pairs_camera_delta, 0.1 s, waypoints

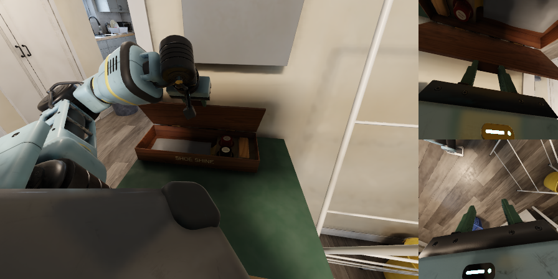R 366 361 11, 0 80 60, 64 -46 62, 58. L -43 -122 540, 11 17 98, -99 -8 12, 44. Base. Head 61 36. Camera 447, 0 -80 -59

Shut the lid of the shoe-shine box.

R: position x=+0 y=+0 z=+0 rotation rx=-0.1 ry=+0.1 rz=-0.3 | L: position x=-4 y=+26 z=-5 rotation rx=-5.6 ry=-0.6 rz=+0.5 grip=-4 | base forward=-1 left=+0 turn_left=+0.0 | head pan=-0.1 tilt=+0.0
